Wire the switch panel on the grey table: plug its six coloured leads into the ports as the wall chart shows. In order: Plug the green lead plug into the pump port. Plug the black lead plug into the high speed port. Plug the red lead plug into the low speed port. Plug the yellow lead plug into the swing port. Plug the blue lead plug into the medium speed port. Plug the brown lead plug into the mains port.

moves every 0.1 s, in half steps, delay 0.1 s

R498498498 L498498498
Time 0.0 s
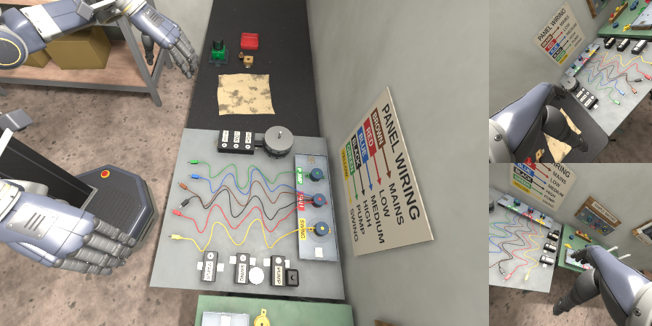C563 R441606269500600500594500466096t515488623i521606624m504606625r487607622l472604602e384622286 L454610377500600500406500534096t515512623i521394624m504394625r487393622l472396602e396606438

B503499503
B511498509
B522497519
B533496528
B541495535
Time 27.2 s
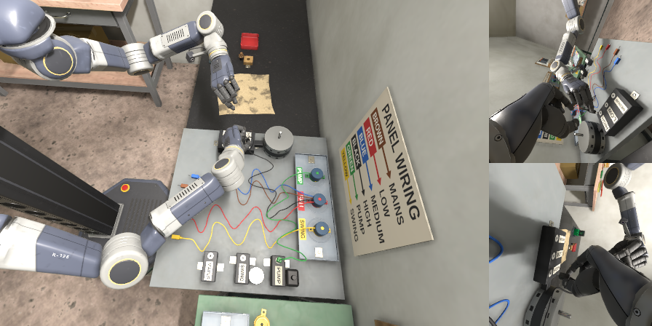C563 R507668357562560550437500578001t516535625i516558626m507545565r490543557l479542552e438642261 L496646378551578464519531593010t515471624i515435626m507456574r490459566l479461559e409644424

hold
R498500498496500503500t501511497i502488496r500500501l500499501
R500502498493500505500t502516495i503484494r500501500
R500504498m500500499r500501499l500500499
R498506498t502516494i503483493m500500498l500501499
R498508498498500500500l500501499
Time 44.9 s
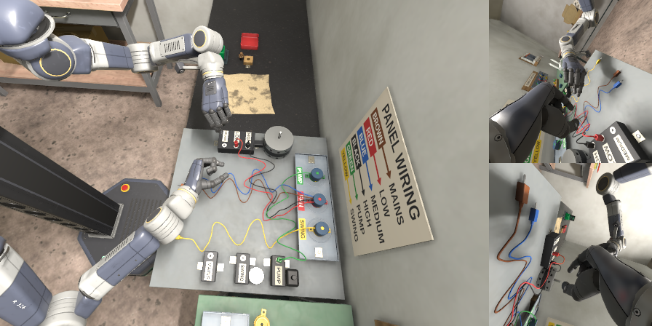C563 R488659322582542538462491592010t515529624i515566626m507543572r490541563l478539557e405658230 L486648354529591471514525596010t515471624i515435626m507456574r490459566l479461559e415642423

R496462379504510526500l501500502e473476452 L458520383514502536500e564478466
R498464379504510526500m499500501r500499501e475472453 L459524387514504536500e568480453
R498466379504508526500r500499501e479468455 L459526387514504536500e566482444
R500470377504508526500e483466456 L461530387513502534500e563484434
R502472376504510526500e488464459 L461532389513502534500e559488424
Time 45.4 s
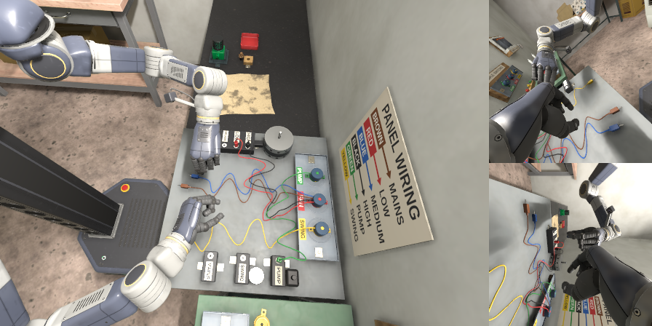C563 R487650290573559534473480594010t515529624i515565626m506543574r490540566l479539559e396652218 L474655323496599484509516598010t515471624i515435626m507456574r490459566l479461559e433636412

R504474376504510526500e492462461 L459538391512504537500e552492415
R502476380504510526500e497458464 L462542392512504537500
R504482388504508524500e501458467 L462548394513502534500
R504486402503508522500e506462473 L463554398513502534500
R503490425503506518500e507470481 L467560412511502533500
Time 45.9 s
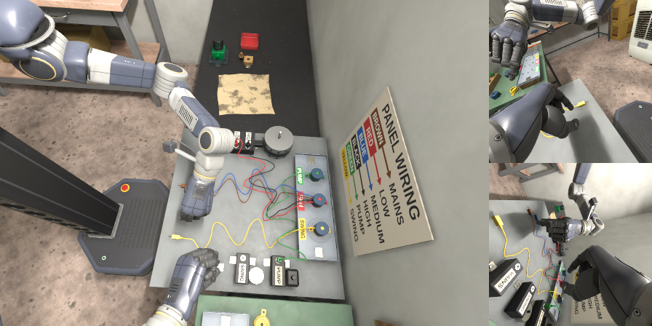C563 R488645257560574531487471595010t515529624i515565626m506543574r490540566l479539559e393642207 L462666293462593498509506599010t515471624i515435626m507456574r490459566l479461559e446633388

R502494449502504512500e506478489 L473562429510502529500
R500498476499502506500 L483556456507502521500
L491544479504500516500
L497524494503500508500
hold
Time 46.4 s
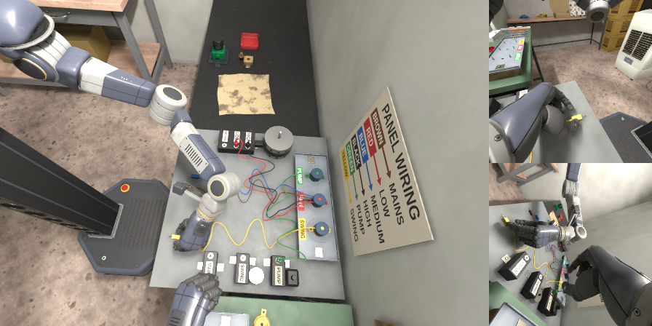C563 R488645247555578530492469595010t515529624i515565626m506543574r490540566l479539559e394637204 L457680280442581506510500600010t515471624i515435626m507456574r490459566l479461559e447635366

R498498502
L498498502
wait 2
R499498504 L499498504
R499498506
L499500504
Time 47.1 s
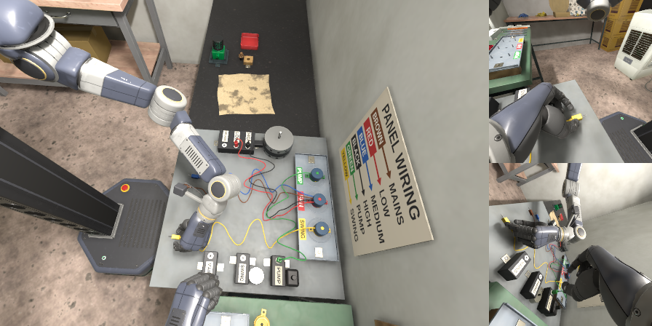C563 R488645247555578530492470595010t515529624i515565626m506543574r490540566l479539559e394637204 L457681280443582506510499600010t515471624i515435626m507456574r490459566l479461559e447635365

hold
hold
hold
L496500503498500500500
L495504505
L495512505
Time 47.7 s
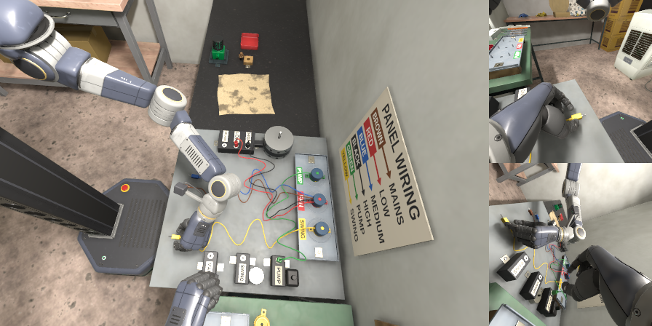C563 R489645248555578530492470595010t515529624i515565626m506543574r490540566l479539559e395637205 L457681280442582506510500600010t515471624i515435626m507456574r490459566l479461559e447635365

L497518505
L498516502
L498512502
hold
L498502502
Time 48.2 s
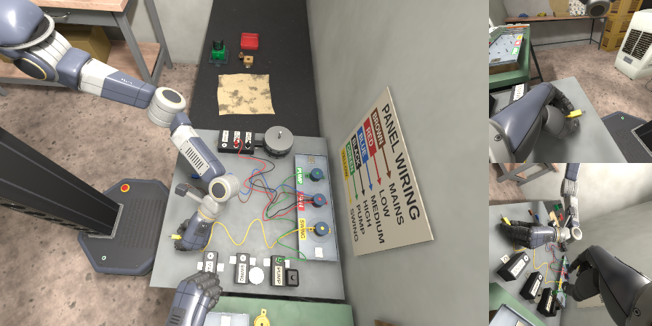C563 R489645248555578530492470595010t515529624i515565626m506543574r490540566l479539559e395637205 L457685280442581506510500600010t515471624i515435626m507456574r490459566l479461559e446637365

Li500500499
L498502502500500500500
Lt500497501i501506500
Li500503500
Lt499496500i500504500
Lt499494500i500505500
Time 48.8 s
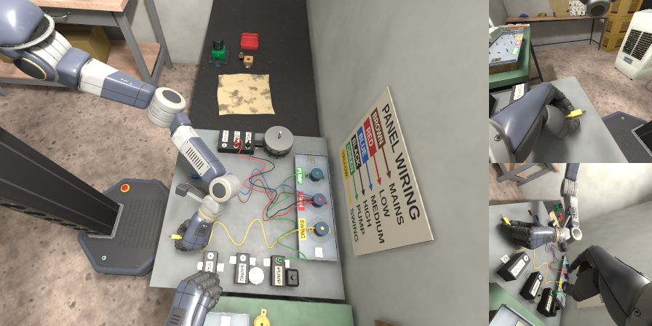C563 R489645248555578530492470595010t515529624i515565626m506543574r490540566l479539559e395637205 L457685280442581505510500600007t516470625i516439625m507456575r490459566l479461559e446637365

Lt499494499
Lt499494499i501505500
Li501504499
Lt499490497i501509497m500500498r500500498l500500499
Lt500485495i502513495m500500497r500500497l500500497
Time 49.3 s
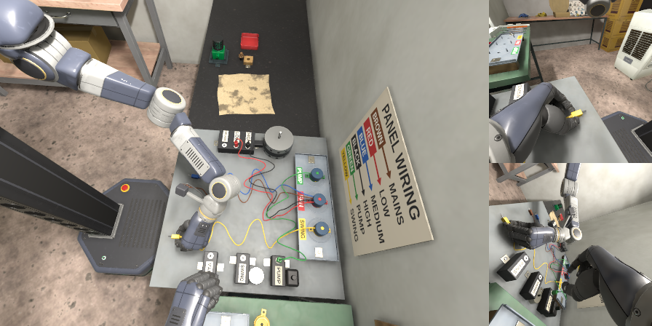C563 R489645248555578530492470595010t515529624i515565626m506543574r490540566l479539559e395637205 L457685280442581506510500600002t517467625i516443626m507456575r490459566l479461559e446637365

Lt500484494i502514494m500500497l501500497
L498498502500500498500t500484494i503515494m500500497r500500497
L498486502497502490500t500484495m500500497r500500497l501499498
L502470500493504481500t500487496i502513495m500500497l500500498
L510456499489508469500t500492498i501509497m500500497r500500497l500500498
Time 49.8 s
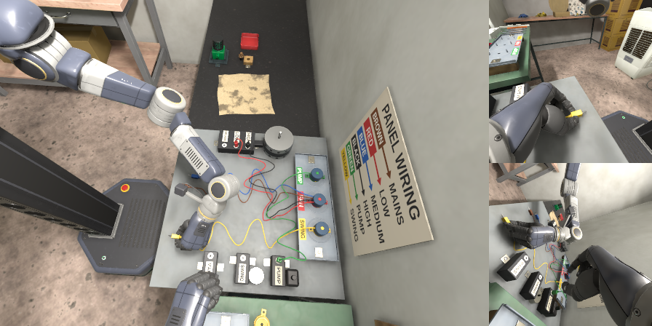C563 R489645248555578530492470595010t515529624i515565626m506543574r490540566l479539559e395637205 L457684280444583505511501599000t516465624i517443626m507456570r490460562l479461556e446637366

L519450495486510460500t501493498i501507498m500500497l500500498
L533448491483512452500i501507498m500500497r499499498e515474522
L547450487480512450500l500499499e517470518
L554454486480512448500
L558462485482514448500
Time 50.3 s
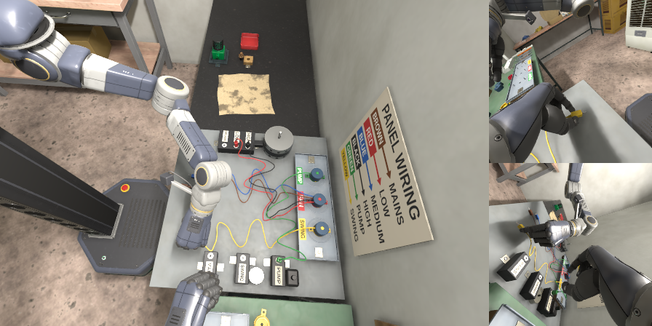C563 R488645248555578530492470595010t515529624i515565626m506543574r490540566l479539559e395637204 L466672278480598496522508597001t516466624i516443626m507456566r490459558l479460553e450631372

L562468485482514448500
L564474482480512446500
L566482482480512446500t501492498i501509497r500499500l500499500
L564488482482512448500e498504502
L564496484482512448500e494510503
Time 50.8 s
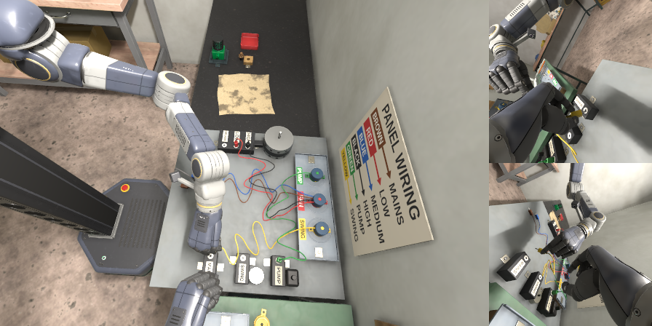C563 R489645248555578530492470595010t515529624i515565626m506543574r490540566l479539559e395637204 L485664272527594478538510592001t516466624i516443626m507456565r490459558l478459553e450630374

L561502487480514448500i501508497e488522504
L549510489482512450500
L535518493483510454500
L522522497486508464500
L510522500490506475500i501507498
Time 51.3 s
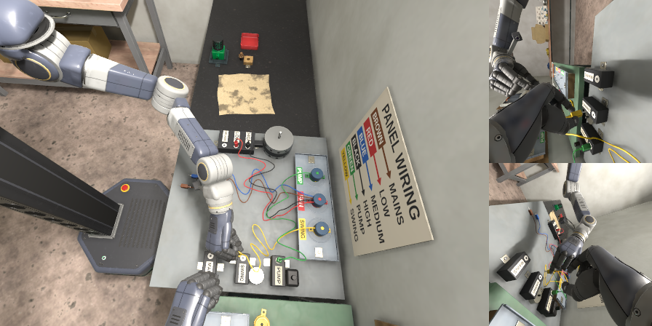C563 R489645248555578530492470595010t515529624i515565626m506543574r490540566l479539559e395637204 L502665267562568460552503585001t516466625i516443625m507456565r490458558l478459553e447636375

L502512500496504486500
hold
L498498500500500498500t501493498
hold
L496498503
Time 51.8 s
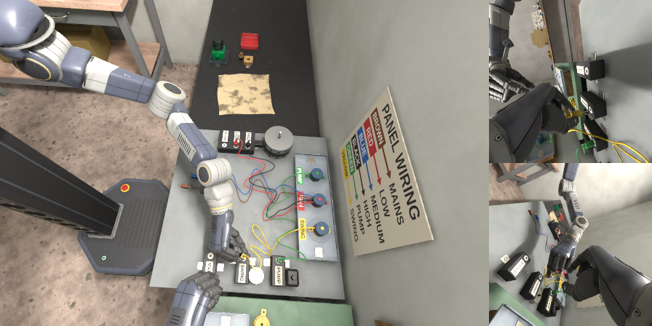C563 R489645248555578530492470595010t515529624i515565626m506543574r490540566l479539559e395637204 L504668267568558455554500584001t516465625i516442626m507456565r490458558l478459553e444640375

L496498503t501491498i501510497
L496502501500500498500t502486496i503515495
L498506500499500496500t502484495i503517494m500499499r500499499l500500499
L498508500499500496500t502483494m500499498r500499498
L498508500
L496508501
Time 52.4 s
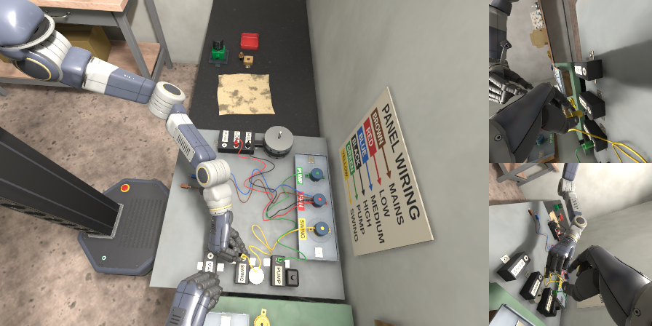C563 R489645248555578530492470595010t515529624i515565626m506543574r490540566l479539559e395637204 L504669266570556455554499584001t517465625i516443626m507455564r490457557l478459552e443641375

L498508502
L498510502
L498508502
hold
Lt503481493i504521491m500500499l500499499
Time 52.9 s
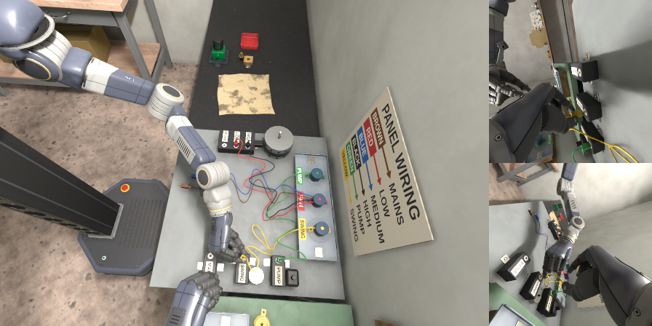C563 R488644248555578530492470595010t515529624i515565626m506543574r490540566l479539559e395637204 L503671266570556455554499584001t516465624i516443626m507455563r490457557l478459552e443643375

Lt504478491i505524489
Lt504474489i505527487
L498504502t505470486i507530484l501500500
L499506504t505467484i507533481
L501510506
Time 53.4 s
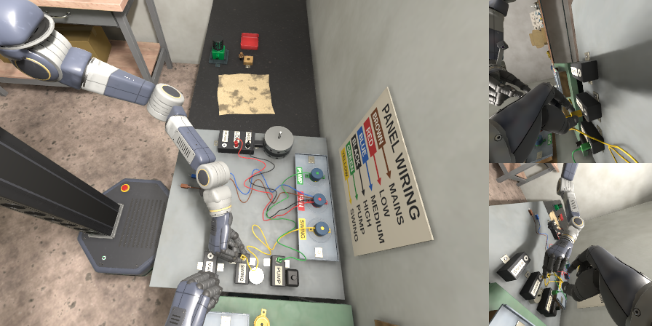C563 R488645248555578530492470595010t515529624i515565626m506543574r490540566l479539559e395637205 L503671266570556455554499584000t516464624i516444626m507455563r490457556l478458551e442643375

L503512506r500500499
L501514506i507533482
L501514508
L503518508
L503520508
